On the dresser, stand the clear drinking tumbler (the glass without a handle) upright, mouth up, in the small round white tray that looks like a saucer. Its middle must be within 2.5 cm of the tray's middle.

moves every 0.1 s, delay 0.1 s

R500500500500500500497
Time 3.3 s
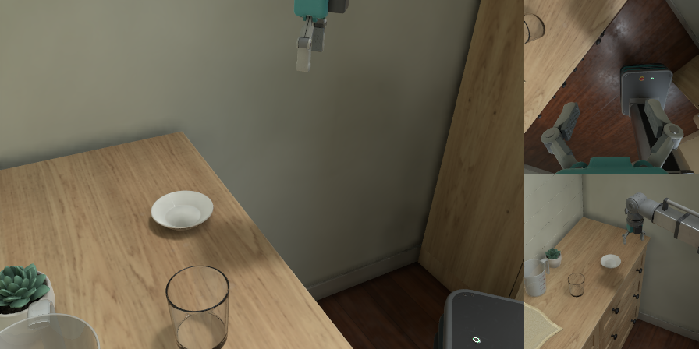C533 R518559415500600500532500595070e542510419

R495500494500497502500
R486500484500492505492
R476499473500488507500
R469499466500485509492
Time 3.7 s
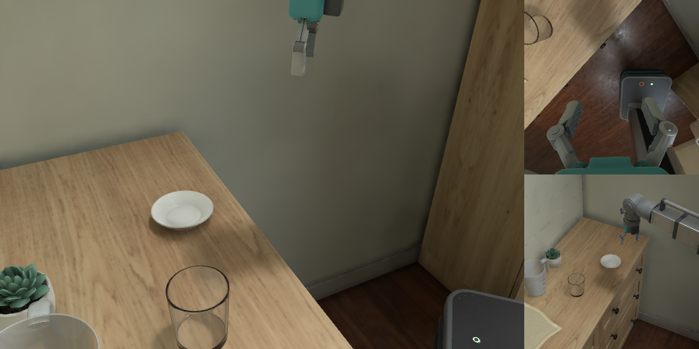C533 R514559410495600500525501597062e541510416

R466498462500483510500
R465498461500482510492
R465497460500482509500
R465496461500483509492
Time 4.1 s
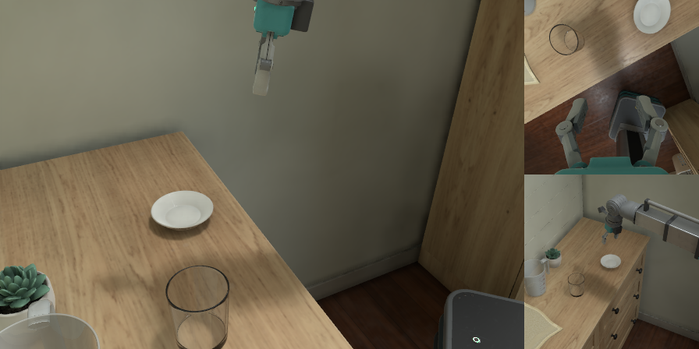C533 R499558394482598498499502600052e533510403

R465496460499483509500
R466496460499482509496
R471496466499483508500
R478496476499486506500
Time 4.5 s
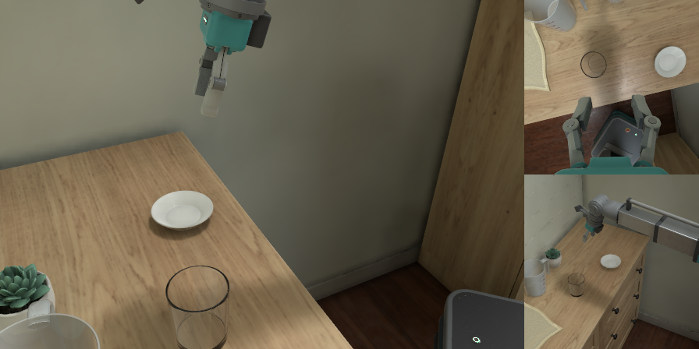C533 R483557377471595491473501596045e522510391

R488497486499491504500
hold
hold
hold
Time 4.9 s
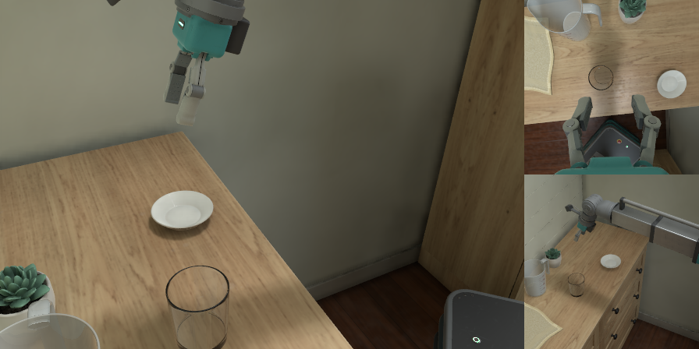C533 R479556372468594487463500593045e518510386

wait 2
R500500500
R500503500e500503500
R500508500e500509500
R500514500e500515500
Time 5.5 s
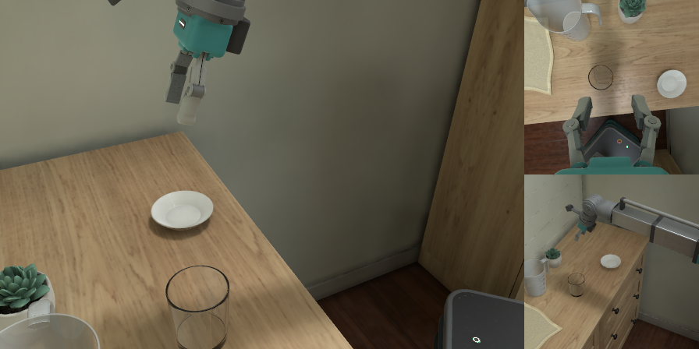C533 R479556372468594487463500593045e518511386

R500520500e500519500
R500524500e499522499
R500528500e498523499
R500528500e498522499
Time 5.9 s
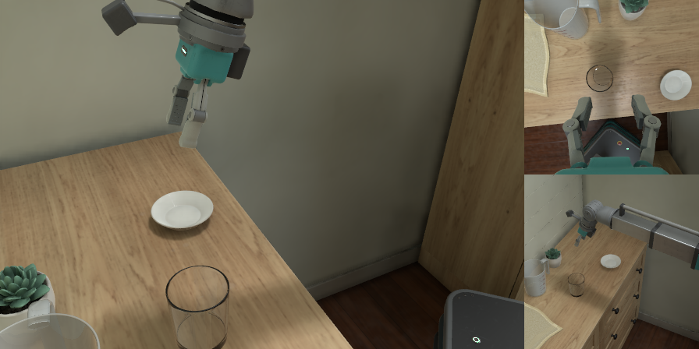C533 R479564372468594487463500593045e518519386

R500528500e499522499
R500527500e500522500
R500528500e500522500
R500527500e500522500
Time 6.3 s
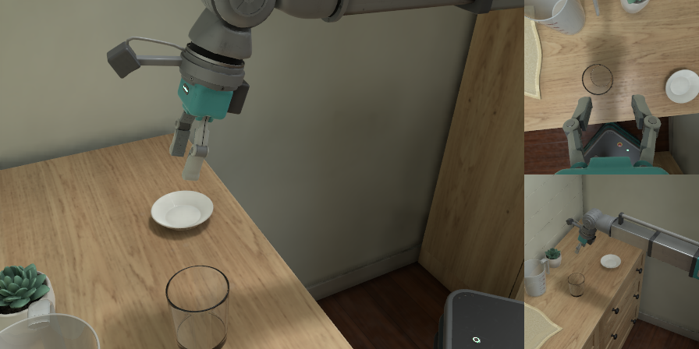C533 R479575372469594487463500593045e517529386

R500527500e500522500
R500528500e500522500
R500527500e500522500
R500527500e500522500
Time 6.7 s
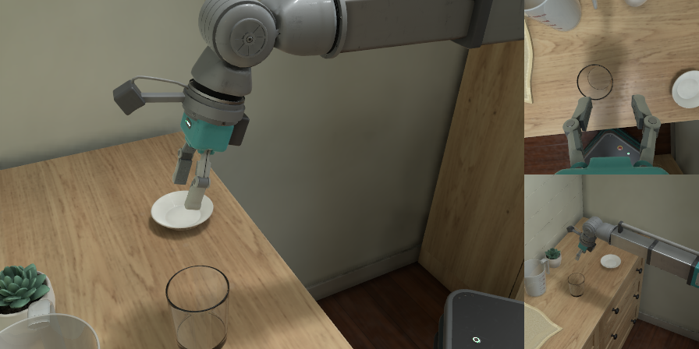C533 R479585372469594487463500593045e517539386

R500527500e500522500
R500527500e500522500
R500528500e500522500
R500527500e500522500
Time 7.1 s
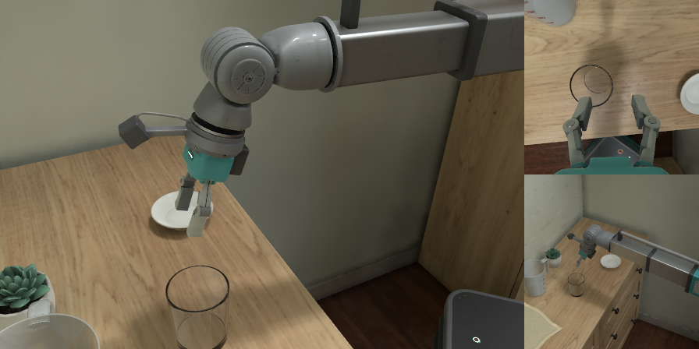C533 R479595372469594487463500593045e517549386

R500525500e501522500
R500520500e503521501
R501512501e502514501
R501504501e501505501
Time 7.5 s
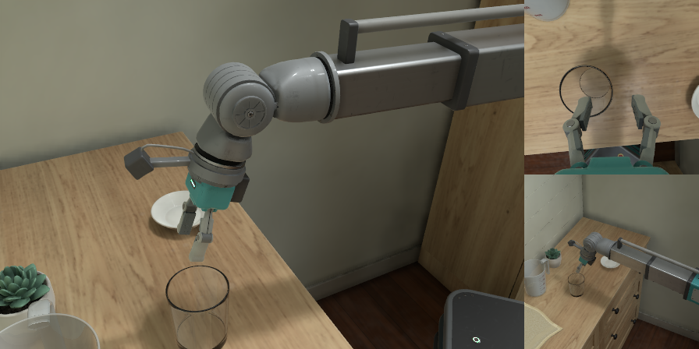C533 R479604372468594487463500593045e518558386

hold
hold
hold
R500500500
R500505500e500506499
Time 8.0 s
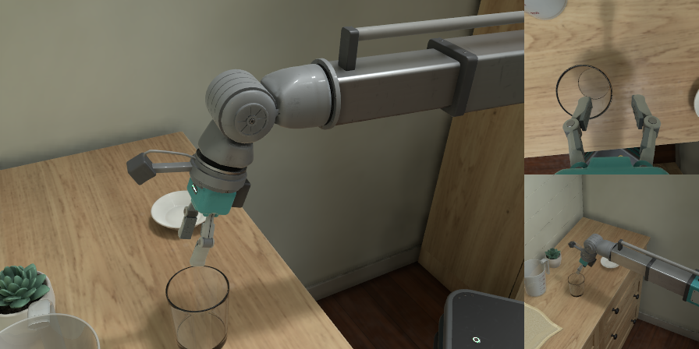C533 R479605373468594487463500593045e518559387

R500514500e500514499
R500522499e500520499
R500525500e499523499
R500524500e500523500
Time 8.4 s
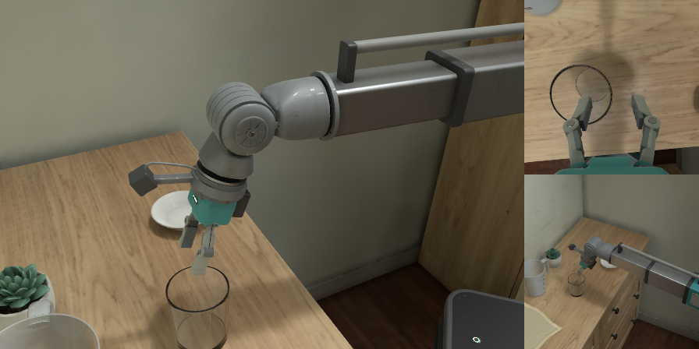C533 R479610372468594487463500593045e518565386

R500519500e501520500
R500511500e501511500
hold
hold
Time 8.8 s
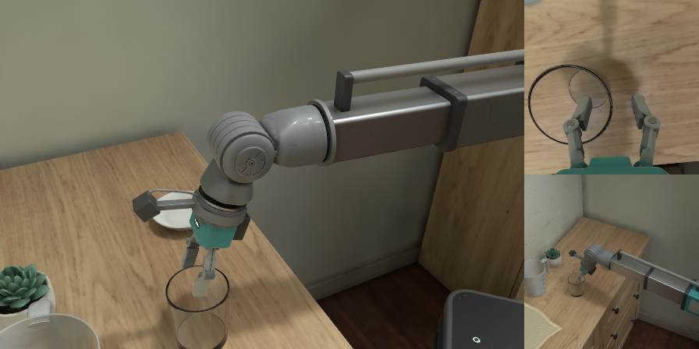C533 R479618372468594487463500593045e518573387

hold
hold
R498499498500500500472
R497499496500500500460
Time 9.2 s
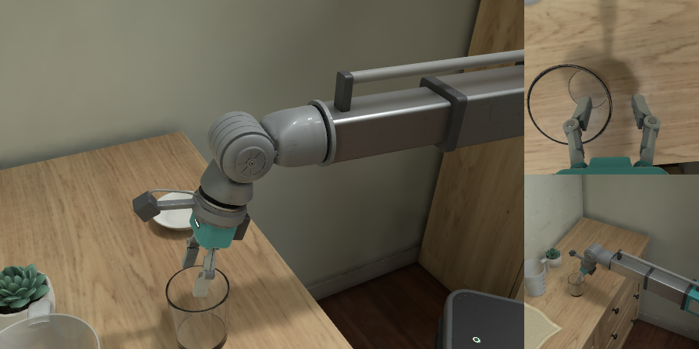C533 R479618372468594487463500593045e518573387

R498500497500500500460
R499500499500500500460
R500500500
hold
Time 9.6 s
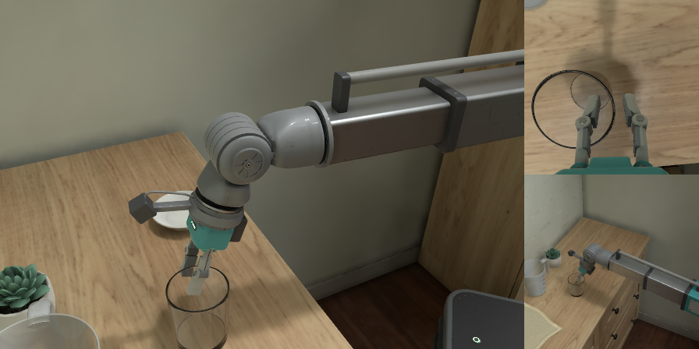C533 R478618371468594487463500593021e517572386

hold
hold
hold
hold
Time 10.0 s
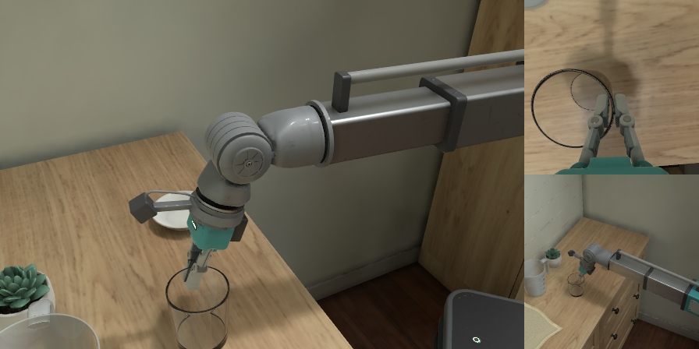C533 R478618371468594486463501593005e517572386

hold
R499498500
R499491500e501491499
R500482500e501483499
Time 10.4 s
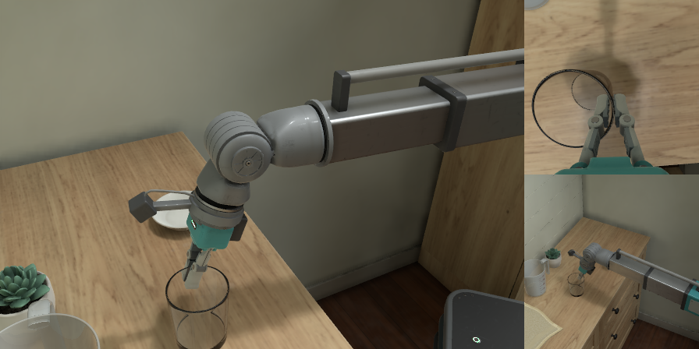C533 R478618371468594487463500593005e517572386

R501476500e501478500
R501475501e501477501
R500479500e501481501
R500488500e500489500
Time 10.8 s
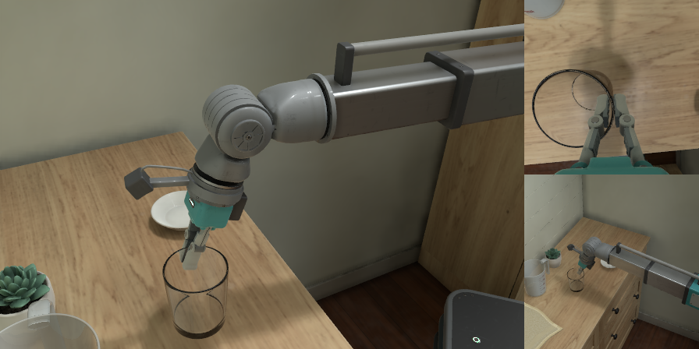C533 R478608371467594487463500593005e517563385

hold
hold
hold
hold
R500499514499501500500
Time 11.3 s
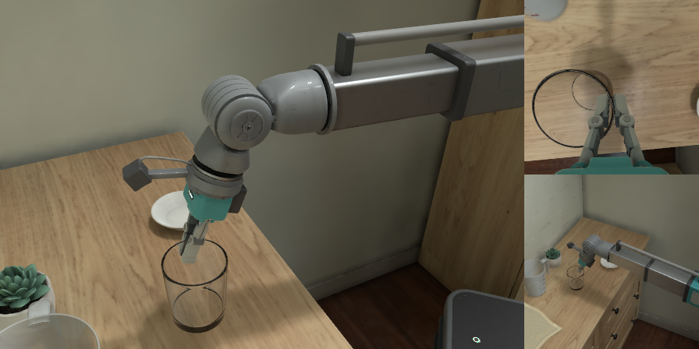C533 R478606371468594487463500593005e517561385

R499499528499502500500
R498499542499503500500
R497499548500504500500
R497499552500505500500
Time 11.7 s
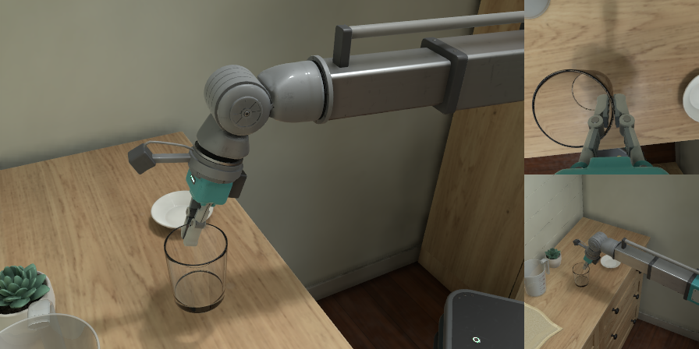C533 R477606382467594487465501594005e517561395

R497499553500505499500
R497500553499504499500
R497500553499504500500
R497500553500505500500
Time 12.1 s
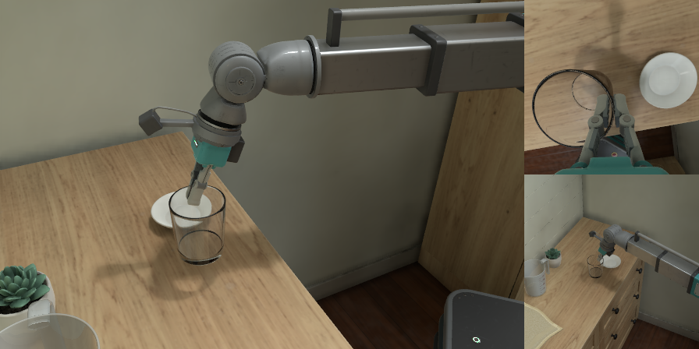C533 R476606405467594489472501596005e517560414

R497499550500505500500
R498499540500503500500
R499499527500502500500
R500499513
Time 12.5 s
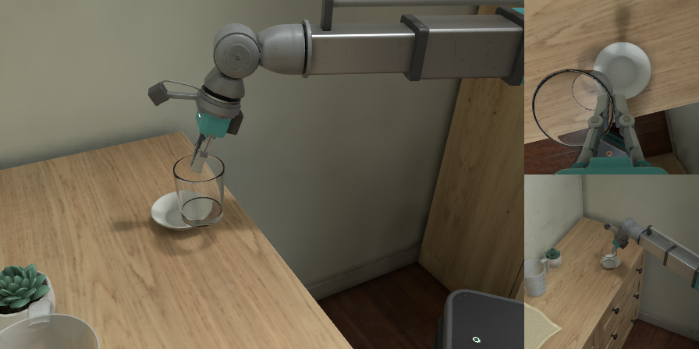C533 R475606426466594491477502597005e517561431

hold
R500500500
hold
hold
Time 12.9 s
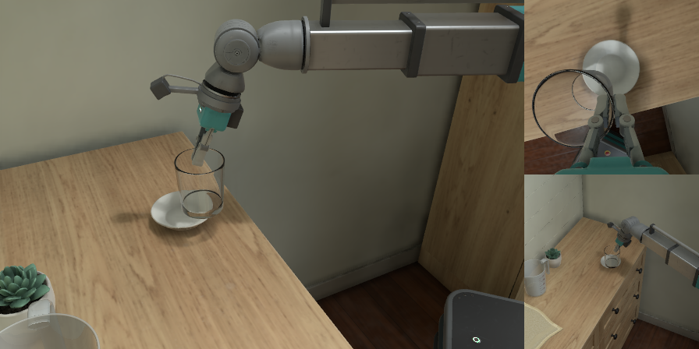C533 R475606429466594491479501598005e517561434

hold
R491499506
R482499512
R478500515499501499500
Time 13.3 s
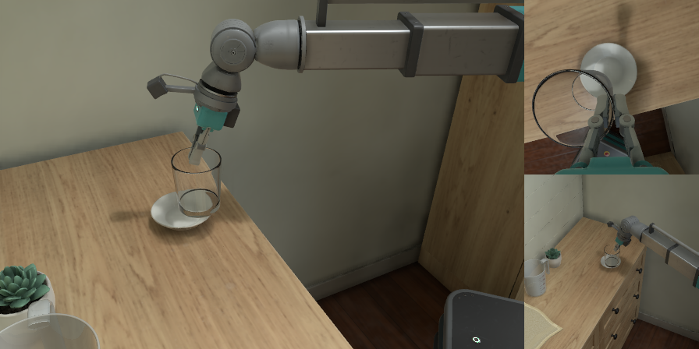C533 R473606431466594491478501598005e515561435

R480499513
R488499508
R496499503
hold
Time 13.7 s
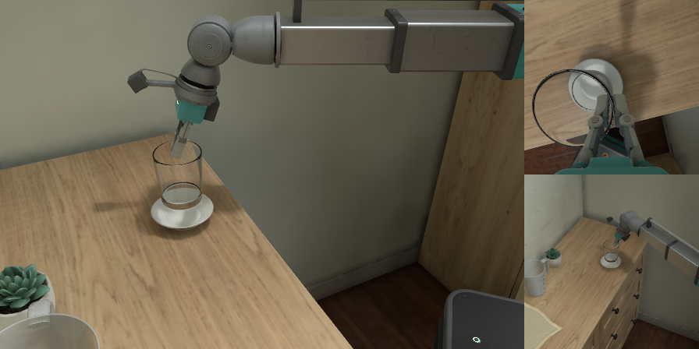C533 R466606435467594491479502598005e507560440

R501500500
hold
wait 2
R501499499
hold
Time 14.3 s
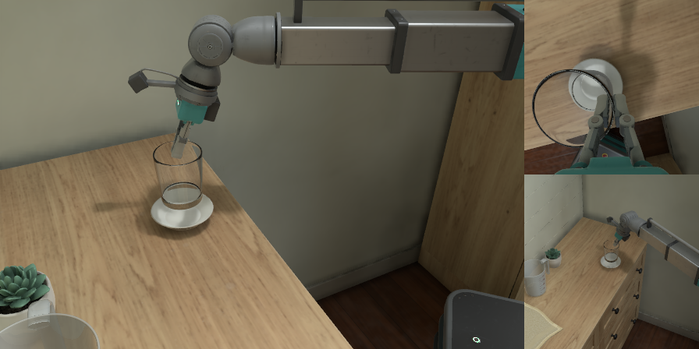C533 R466607435467594491479502598005e507561440

hold
hold
R500502500e500503500
R500508500e500510500
R500517500e500516500
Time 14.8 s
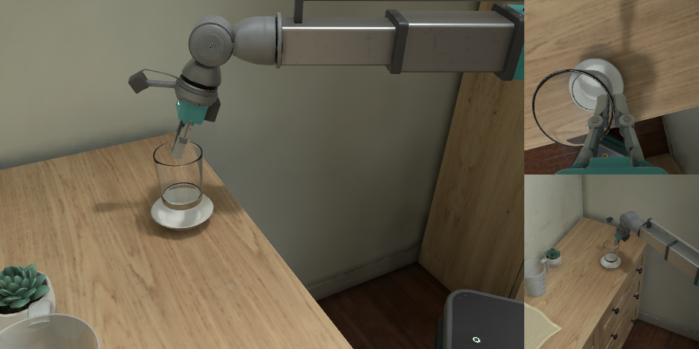C533 R466607435467594491479502598005e507561440

R500521500e500521500
R501519500e501521500
R501512500e501514500
Re500506500
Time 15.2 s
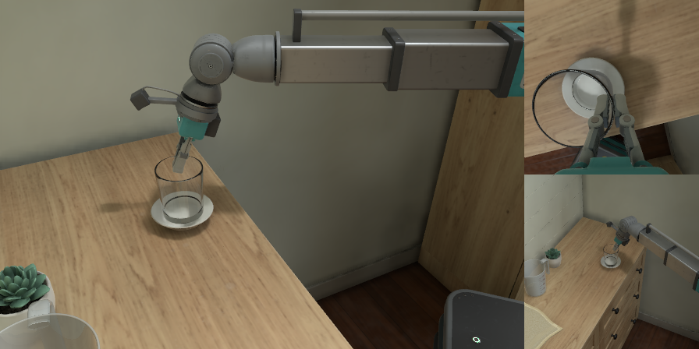C533 R466615435467594491479502598005e507569439

hold
hold
hold
R500500500500500500538
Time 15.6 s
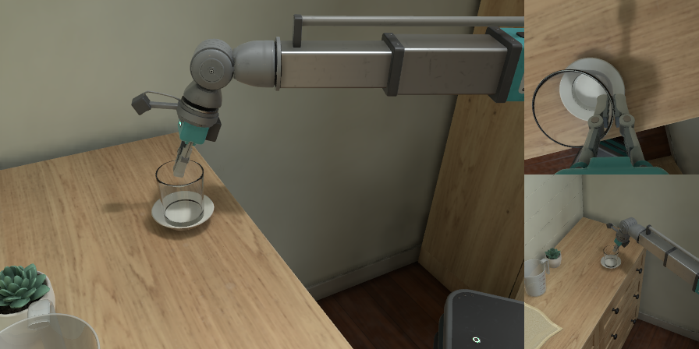C533 R466616435467594491479502598005e507570439

hold
hold
hold
hold
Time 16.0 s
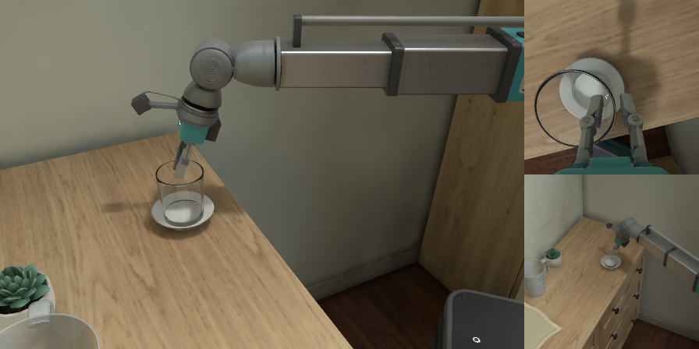C533 R466616435467594491479502598023e507570439

hold
hold
hold
hold
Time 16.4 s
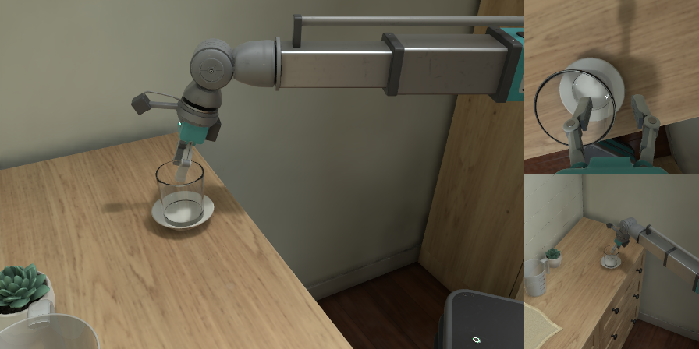C533 R466616435467594491479502598044e507570439

hold
R500499500
R500493500e501494500
R500485500e500485500
R500477500e501480500
R500472500e503478501
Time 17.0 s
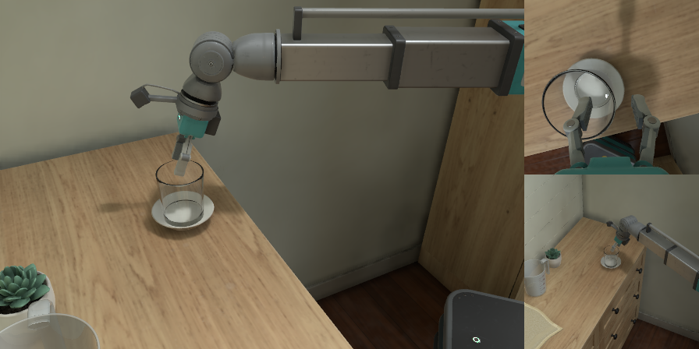C533 R466612435467594491479502598044e507567440

R501470500e503477501
R501471500e503478500
R500472500e501478500
R500474500e499478500
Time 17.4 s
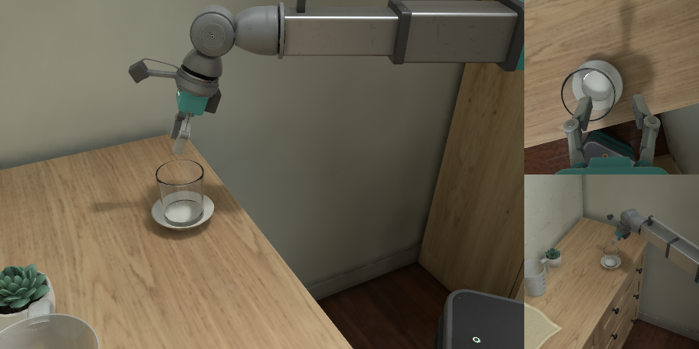C533 R466601435465593491479502598044e508557440

R500480500e497479499
R500489500e498488499
hold
hold
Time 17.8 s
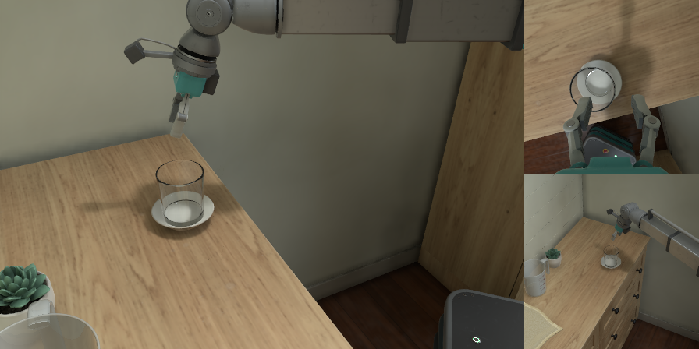C533 R466595435467594491479502598044e507549440

hold
hold
hold
hold
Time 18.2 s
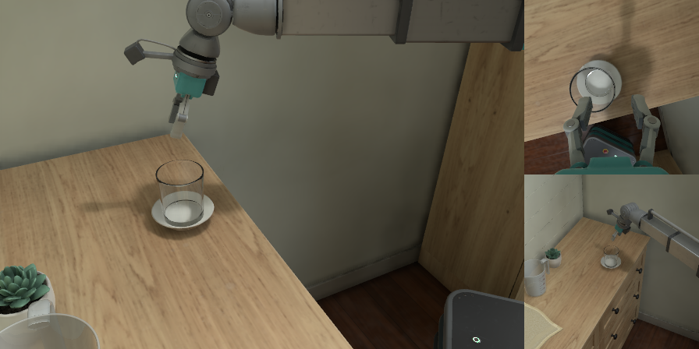C533 R466595435467594491479502598044e507549440

hold
hold
hold
hold
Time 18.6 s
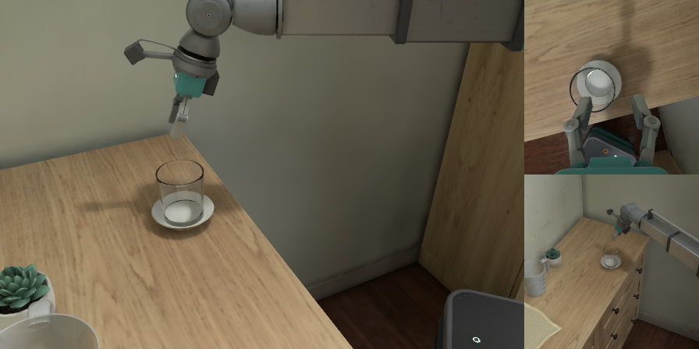C533 R466595435467594491479502598044e507549440

done
